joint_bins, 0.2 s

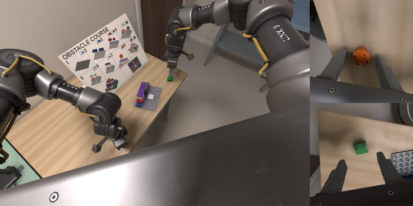R joints 93 22 -125 75 -57 11 84, 600 -253 88, 0 0 -100, -88 47 0, 56. L joints 79 4 -123 124 -67 -27 134, 299 97 28, 0 0 -100, 95 30 0, 57. Torso joints 864. Camera 113 -17 681, 46 -13 -88, -27 -96 0

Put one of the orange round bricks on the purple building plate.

128 128 128 128 128 128 128 131 126 129 127 125 129 126 124 131 128
